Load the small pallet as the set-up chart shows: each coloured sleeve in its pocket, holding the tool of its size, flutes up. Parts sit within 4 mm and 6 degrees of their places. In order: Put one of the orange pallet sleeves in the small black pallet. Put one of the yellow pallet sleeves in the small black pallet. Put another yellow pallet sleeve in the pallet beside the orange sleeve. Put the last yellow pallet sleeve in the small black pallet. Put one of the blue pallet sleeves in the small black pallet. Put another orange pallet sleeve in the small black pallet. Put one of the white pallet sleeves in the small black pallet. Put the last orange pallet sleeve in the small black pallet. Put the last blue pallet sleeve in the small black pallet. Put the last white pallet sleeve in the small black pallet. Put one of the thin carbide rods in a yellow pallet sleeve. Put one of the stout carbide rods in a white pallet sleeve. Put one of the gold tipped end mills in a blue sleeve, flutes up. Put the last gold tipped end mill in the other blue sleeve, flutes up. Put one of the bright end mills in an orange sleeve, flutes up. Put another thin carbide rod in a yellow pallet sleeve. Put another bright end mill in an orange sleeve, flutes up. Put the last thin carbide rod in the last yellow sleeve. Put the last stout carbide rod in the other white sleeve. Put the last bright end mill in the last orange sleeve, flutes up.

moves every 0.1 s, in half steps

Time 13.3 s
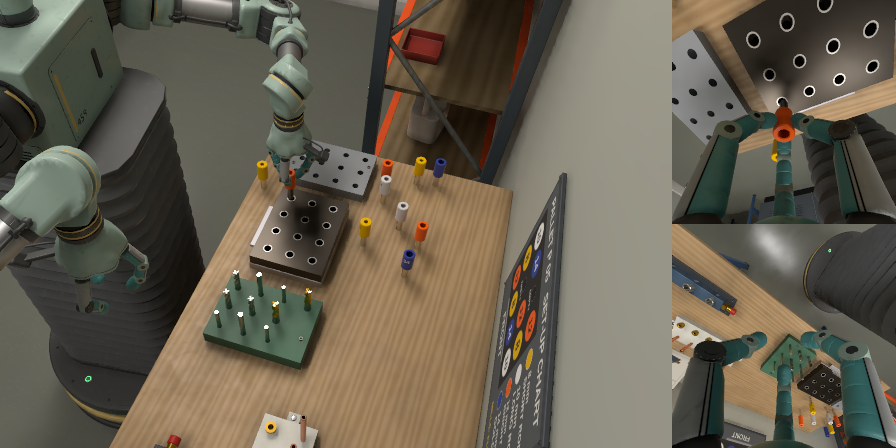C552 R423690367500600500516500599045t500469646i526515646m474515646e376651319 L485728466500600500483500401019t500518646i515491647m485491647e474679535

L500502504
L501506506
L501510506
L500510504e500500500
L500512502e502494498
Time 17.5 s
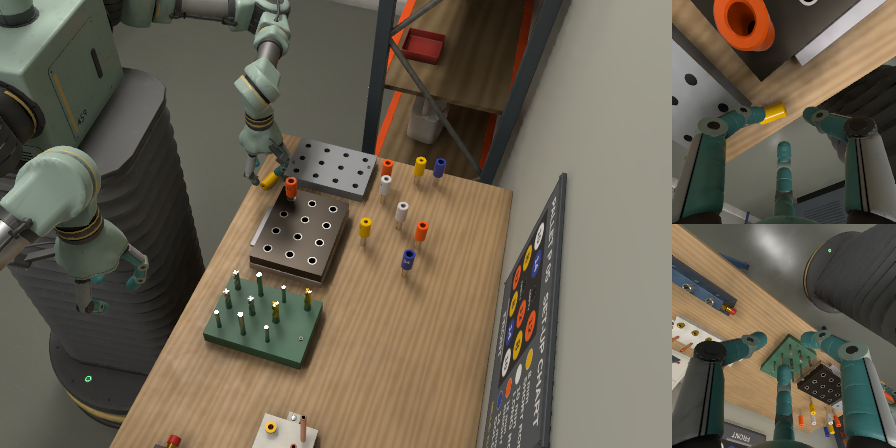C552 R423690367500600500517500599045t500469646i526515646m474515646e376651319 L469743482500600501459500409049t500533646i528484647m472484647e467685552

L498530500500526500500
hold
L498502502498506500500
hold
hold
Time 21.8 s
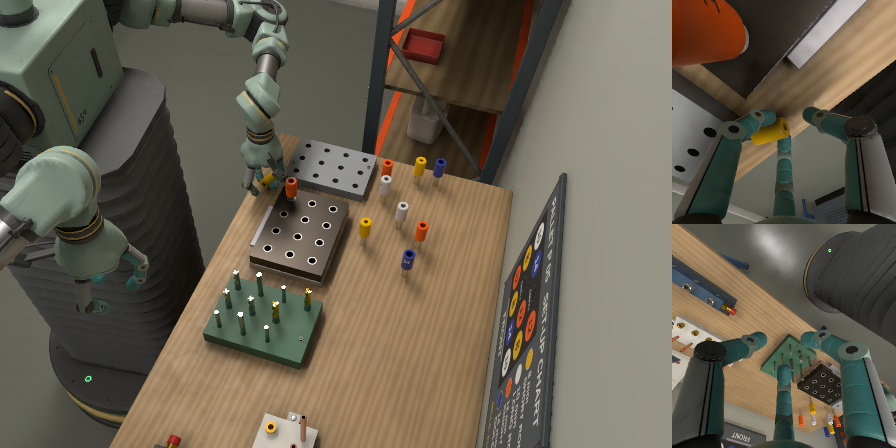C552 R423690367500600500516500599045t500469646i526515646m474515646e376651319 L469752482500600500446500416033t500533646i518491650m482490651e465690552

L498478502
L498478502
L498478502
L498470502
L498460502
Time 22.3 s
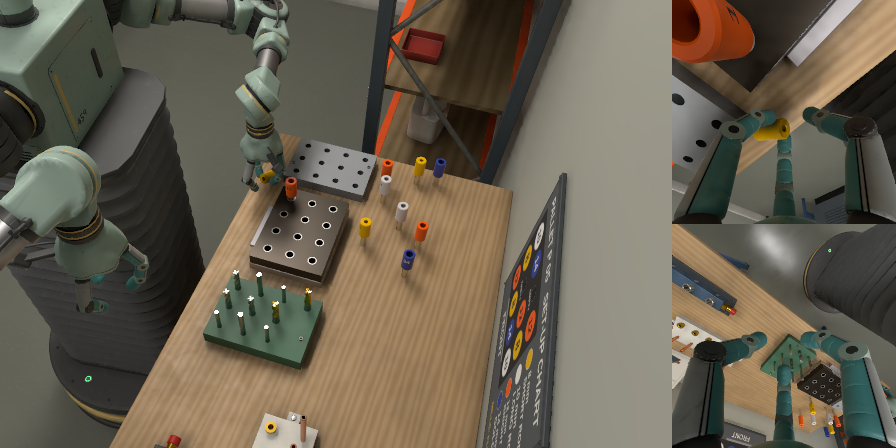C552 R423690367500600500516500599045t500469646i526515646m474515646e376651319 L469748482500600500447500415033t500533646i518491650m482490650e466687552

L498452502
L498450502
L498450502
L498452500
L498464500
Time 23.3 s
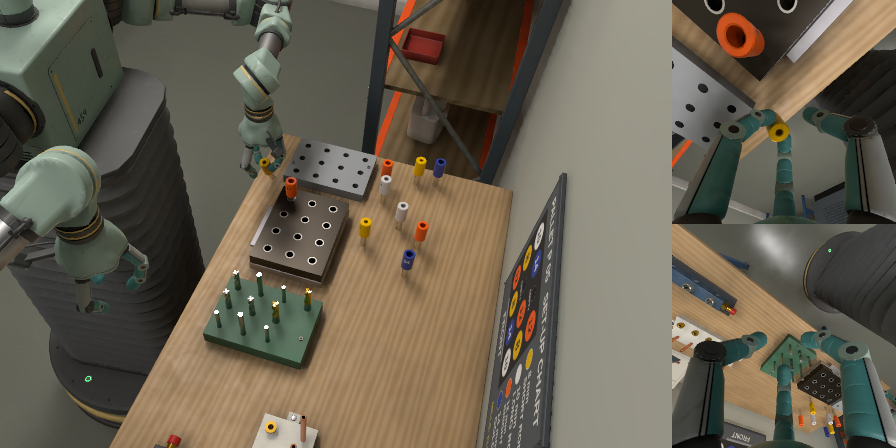C552 R423690367500600500517500599045t500469646i526515646m474515646e376651319 L469737482500600500446500416033t500533646i518491650m482490650e468680552

hold
L498484502
L498466500
L500442496498498500500
L501426492496498502500
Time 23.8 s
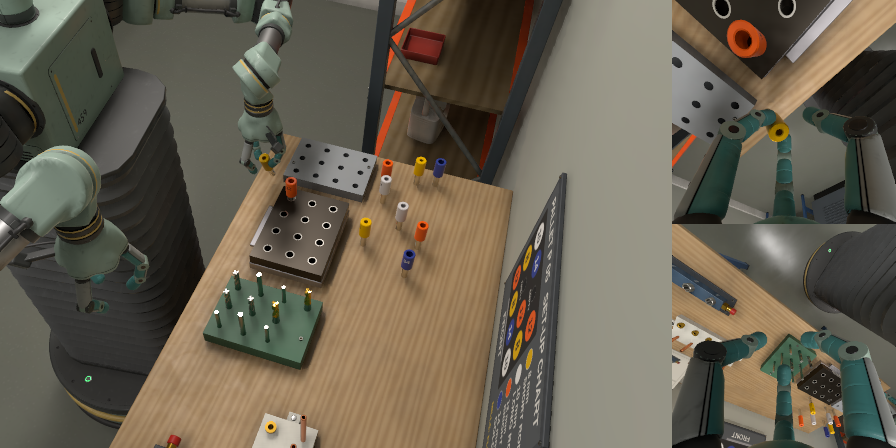C552 R423690367500600500516500599045t500469646i526515646m474515646e376651319 L469733482500600500447500415033t500533646i518491650m482490650e469678552

L504412481494498505500e514462484
L509406471492498505500
L513406454491496507500
L520414442489496507500
L524428425489496507500
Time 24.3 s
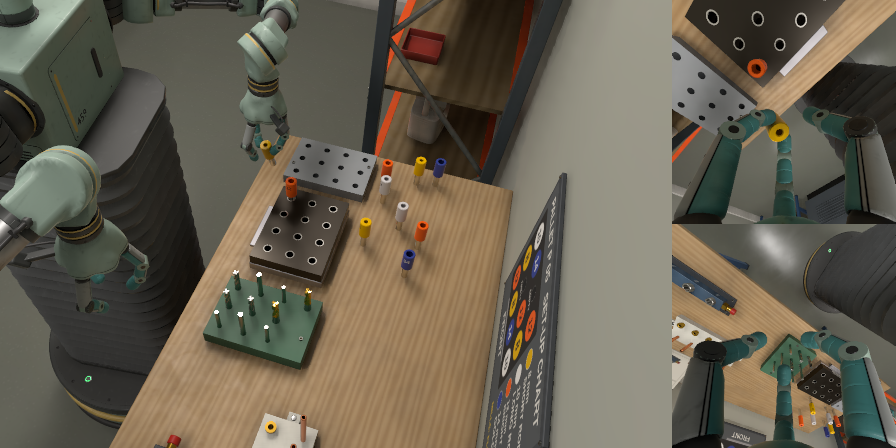C552 R423690367500600500517500599045t500469646i526515646m474515646e376651319 L471715473496600494449493414033t500533646i518491650m482490650e473670547

L527444413490496505500
L530460404490496505500
L529472398490496505500
L531480398489496505500
L533486396489498505500
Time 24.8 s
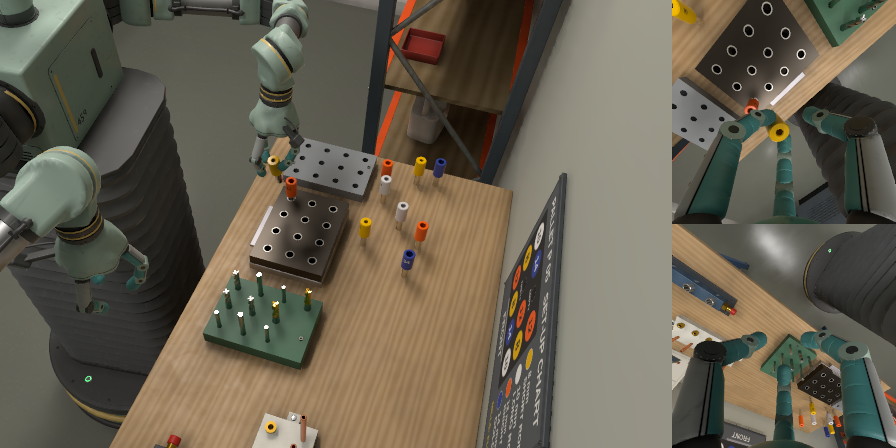C552 R423690367500600500517500599045t500469646i526515646m474515646e376651319 L477708454492599488452485414033t500533646i518491650m482490650e477666531

L533494396489498505500e506514411
L533502398489498505500
L531518400489496505500
L528534406489496505500
L524550421489496505500
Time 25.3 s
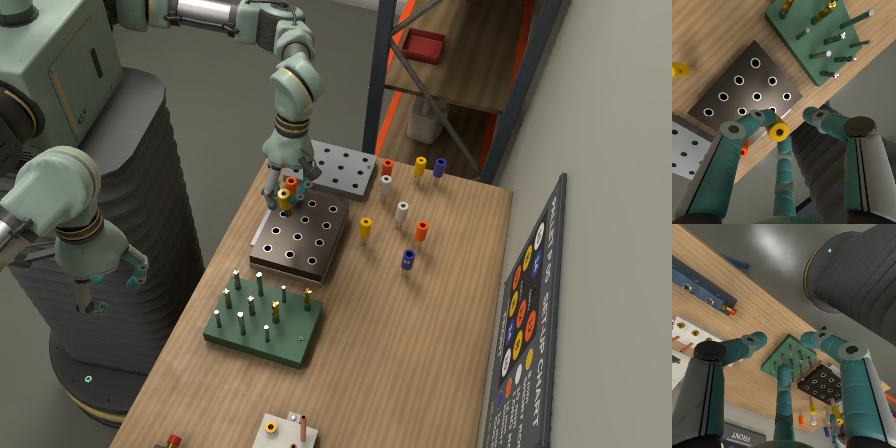C552 R423690367500600500516500599045t500469646i526515646m474515646e376651319 L484711433487597480454477414033t500533646i518491650m482490650e478669514

L520558440489496505500
L514560458489496505500
L507558475489496505500
L503548488490496505500
L502536496490496505500
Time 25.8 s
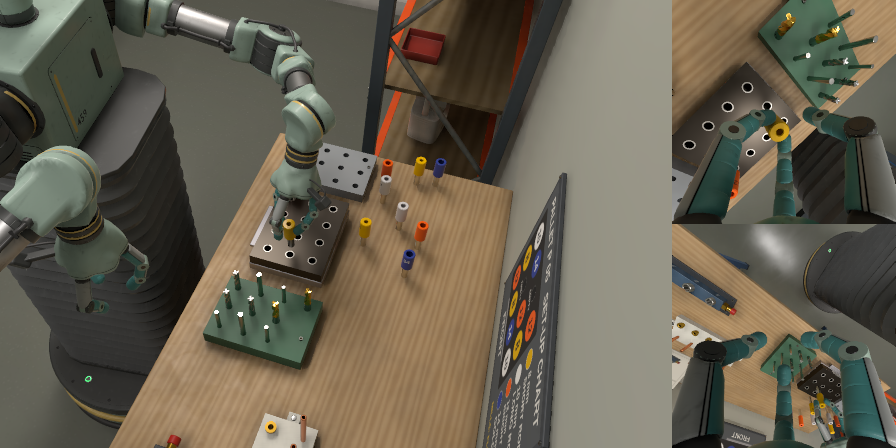C552 R423690367500600500516500599045t500469646i526515646m474515646e376651319 L486723425484595473457469415033t500533646i518491650m482490650e475678508

L500522500
hold
hold
L498498502498500500500
hold
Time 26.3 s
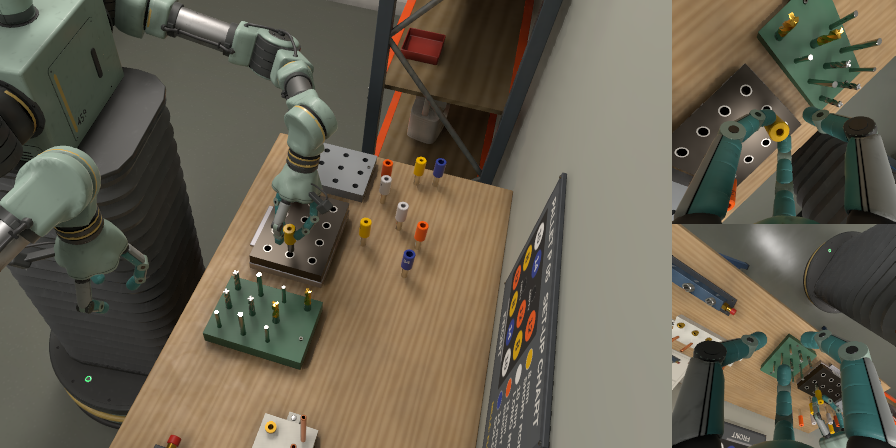C552 R423690367500600500516500599045t500469646i526515646m474515646e376651319 L487725425483594471459466415033t500533646i518491650m482490650e475681508

hold
L496498502
L494500499
L493502495
L493504493
L496506496
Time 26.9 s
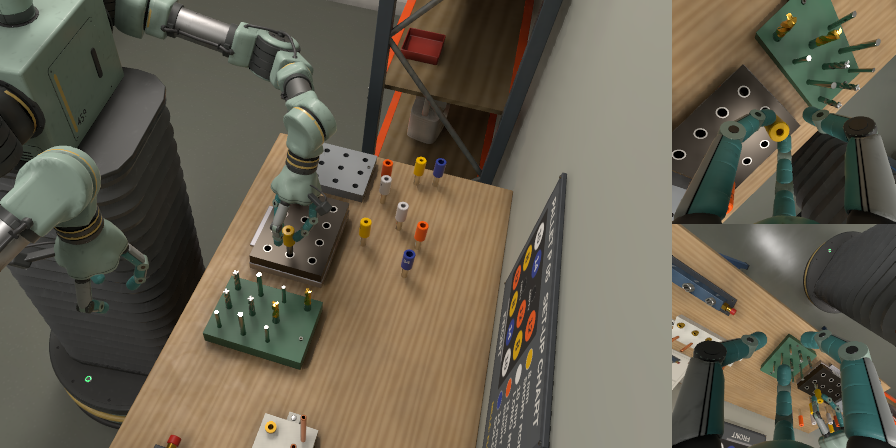C552 R423690367500600500517500599045t500469646i526515646m474515646e376651319 L486726425483594471459466416033t500533646i518491650m482490650e474682508

L496508498
L498510502
L498510504
L499510506
hold
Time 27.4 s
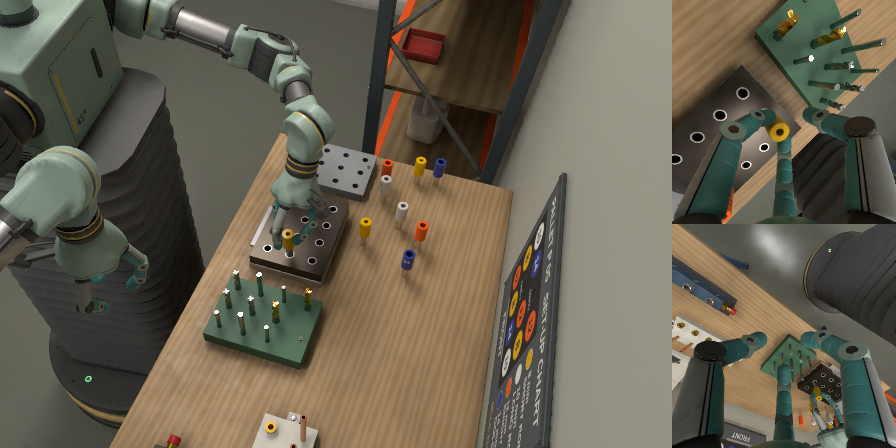C552 R423690367500600500516500599045t500469646i526515646m474515646e376651319 L486728424483594471459466416033t500533646i518491650m482490650e474683508

L498502504
hold
L498498502
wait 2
L498498502
L498502504
L499506506
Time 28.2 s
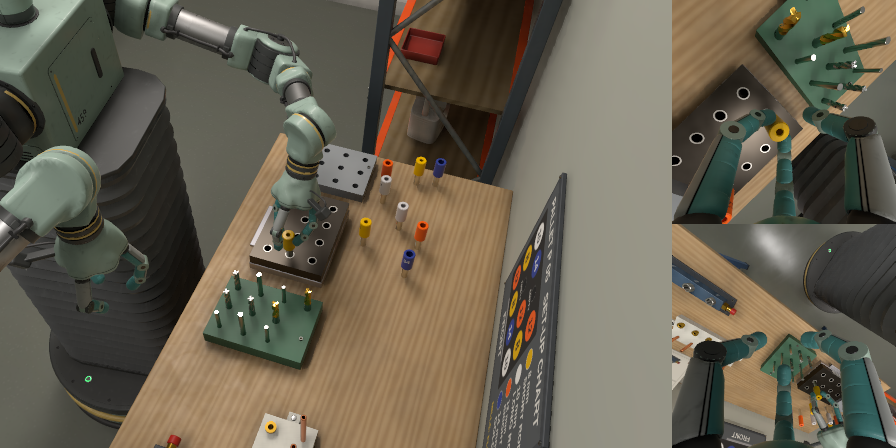C552 R423690367500600500516500599045t500469646i526515646m474515646e376651319 L486729424483594471459466416033t500533646i518491650m482490650e474684508

L501510508
L501512508e496514498
L501512508
L499512506
L498512504
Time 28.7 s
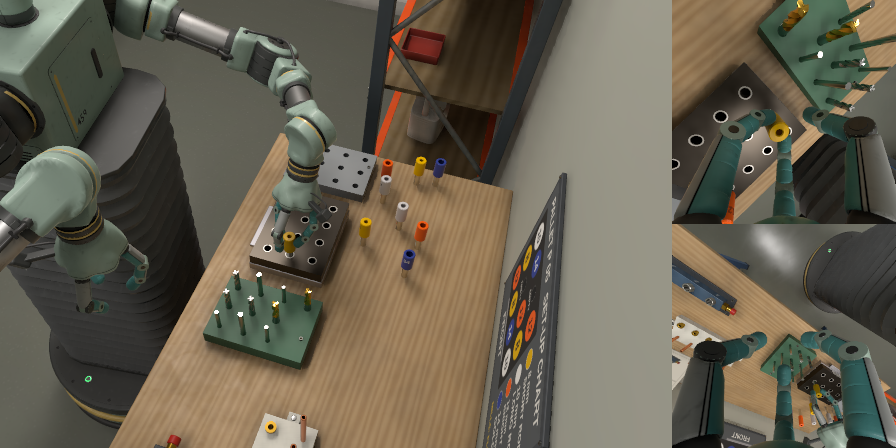C552 R423690367500600500517500599045t500469646i526515646m474515646e376651319 L486732425483594471459466416033t500533646i518491650m482490650e473686509

L498510502
hold
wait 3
Li496501499m504500499
Li498500500m502500500
Li500499500m499500500
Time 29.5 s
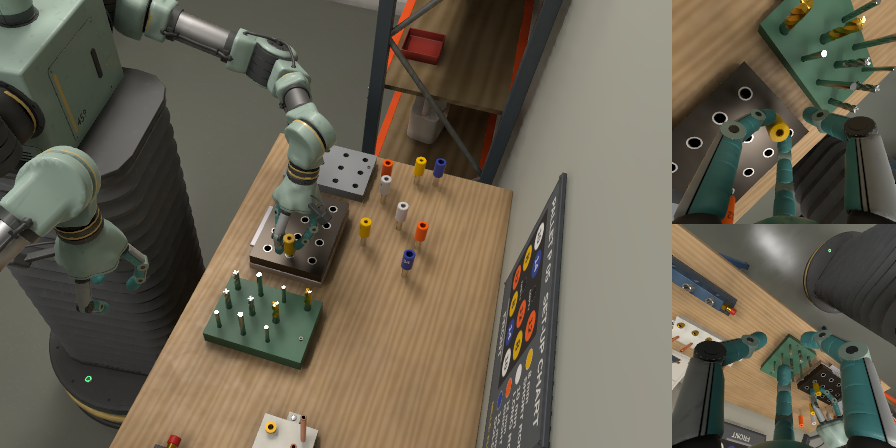C552 R423690367500600500516500599045t500469646i526515646m474515646e376651319 L486733425483594471459466416032t500533646i518491650m482491650e473687509

Lt500502500i502499500m498499500
Lt500504500i503498499m497498499
Lt500505500i504497499m497497499
Lt500506500i508494498m492494498
Lt500502500i509494498m491494498
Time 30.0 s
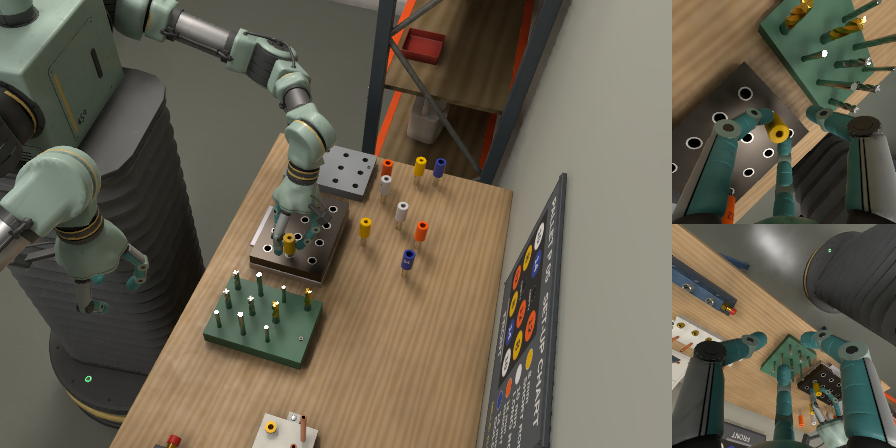C552 R423690367500600500516500599045t500469646i526515646m474515646e376651319 L486733425483594471459466416040t500537647i521489650m479489649e473687509

Lt500498500i506496498m494496498
Lt500495500i502498498
Lt500493500m500500499
Lt500494500i499500499
Lm501501500
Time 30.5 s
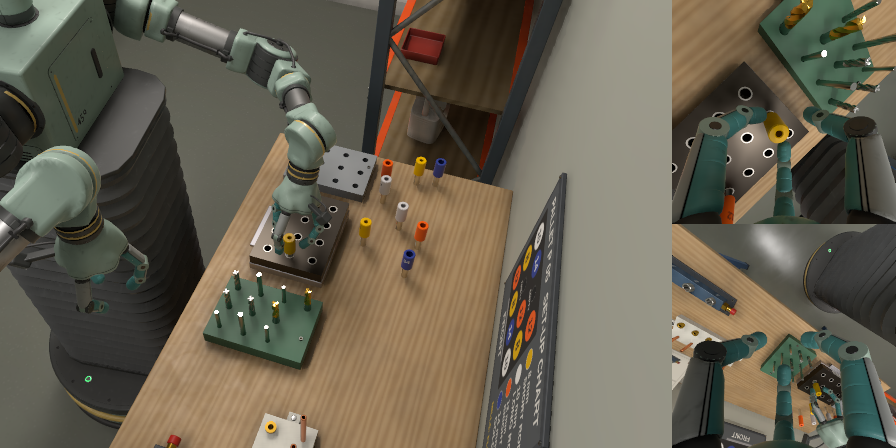C552 R423690367500600500516500599045t500469646i526515646m474515646e376651319 L486733425483594471459466416047t500532647i527485647m473484647e473687509

hold
Lm501500500
L498490502
L498482502
L498462502
L500442504504500498500
